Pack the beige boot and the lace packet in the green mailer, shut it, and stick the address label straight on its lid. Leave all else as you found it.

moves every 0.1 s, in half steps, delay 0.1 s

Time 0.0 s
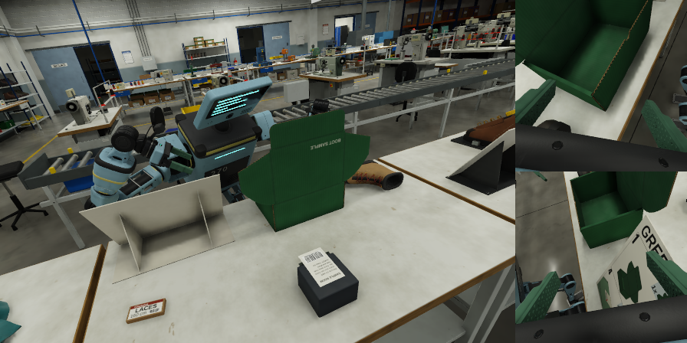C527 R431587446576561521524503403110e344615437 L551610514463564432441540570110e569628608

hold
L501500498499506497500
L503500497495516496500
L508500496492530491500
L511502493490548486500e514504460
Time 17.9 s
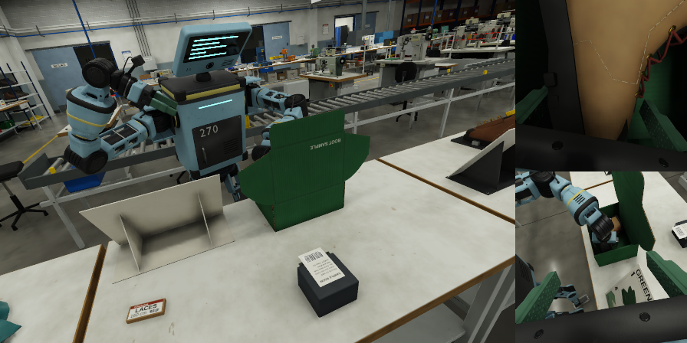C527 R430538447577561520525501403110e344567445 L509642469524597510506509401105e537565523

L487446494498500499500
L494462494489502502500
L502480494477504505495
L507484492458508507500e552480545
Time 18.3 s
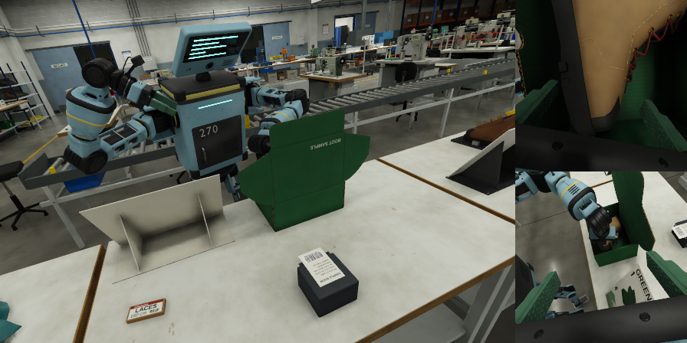C527 R430538447577561521525501403110e344567445 L507634468523597501505500400100e540561526

L508474488440512509496
L511470487428516512500
L508464488426516513497
L508462490428516513500
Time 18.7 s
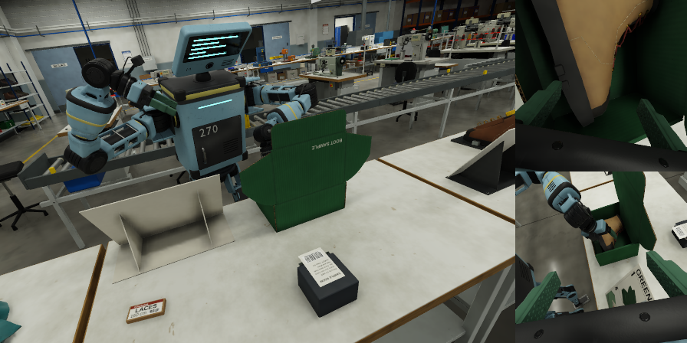C527 R430538447577561520525501403110e344567445 L509627465514586452496452413093e555560542

L506462489430516512496
L505460491432516513500
L504456495435518512500
L506452500435526510494
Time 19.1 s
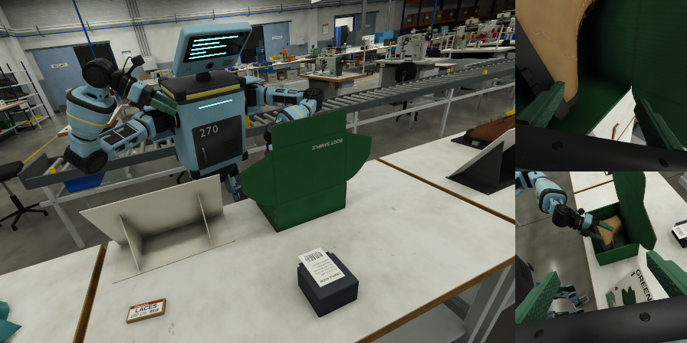C527 R430538447577561520525501403110e344567445 L510618463500552415492415448089e564572563

L509448505439536507500
L513454511449542502493
L512464515465542499500
R500500500 L510472514474540495500
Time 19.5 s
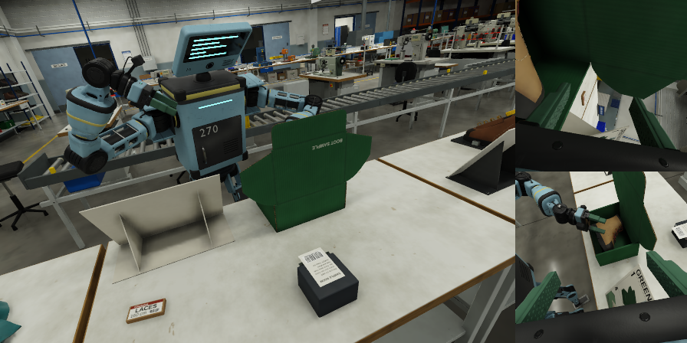C527 R430538447577561520525501403110e344567445 L512608465472518406484402486076e566583582

L513474513478540490492
L526482515484540480500
L540492518491540465491e501496517
L552508516504532451500e512462502
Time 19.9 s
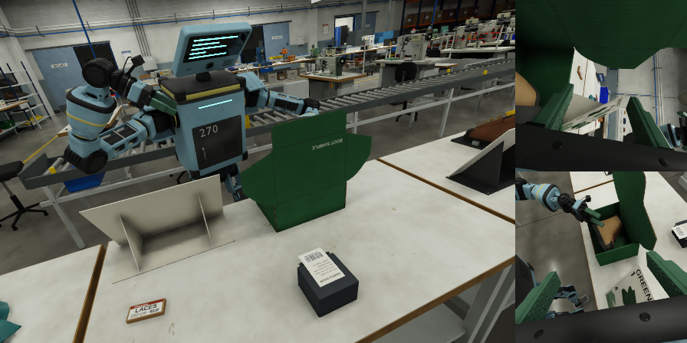C527 R430538447577561520525501403110e344567445 L518604469447515417467406504059e565586589

L564526511514520439490
L573536510519512431500
L579536510523506426492
L587538511525500426500
